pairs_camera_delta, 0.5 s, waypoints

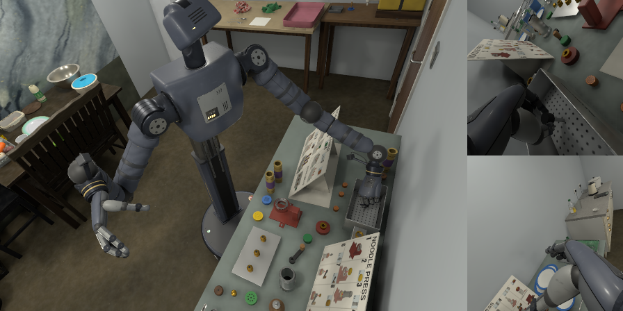R -244 181 672, 93 35 8, -23 75 -63, 96, tips 15 -12 123, 21 106 124, 4 106 125, -13 107 122, -28 104 102. L 566 201 1151, 35 73 59, 59 -66 46, 6, tips 15 -33 124, 15 -64 125, 7 -45 63, -10 -43 56, -22 -41 51. Base. Camera 1963, -15 -65 -74

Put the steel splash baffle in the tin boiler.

R: position x=+0 y=+0 z=+0 | L: position x=+0 y=+3 z=+4 rotation rx=+0.0 ry=+0.1 rz=-0.1 grip=-6 thumb thumb_x=+0 thumb_y=-14 thumb_z=-5 index index_x=+2 index_y=+15 index_z=-5 middle middle_x=+0 middle_y=+0 middle_z=+0 ring ring_x=+0 ring_y=+1 ring_z=+0 little little_x=+1 little_y=+1 little_z=+1 | base forward=+0 left=+0 turn_left=+0.0
